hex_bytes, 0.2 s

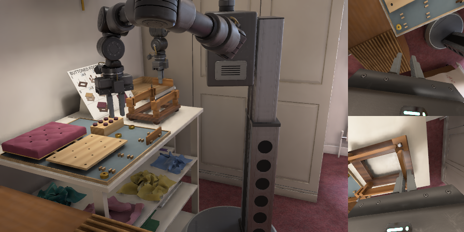R -86 402 1763, 0 100 0, 45 0 89, 7. L -195 320 958, 0 100 0, 87 0 50, 24. Base. Camera 575, -1 33 94, 100 3 0

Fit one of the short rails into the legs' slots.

7FE7FF8857FF80C810FFF800800800800800800C85800800800
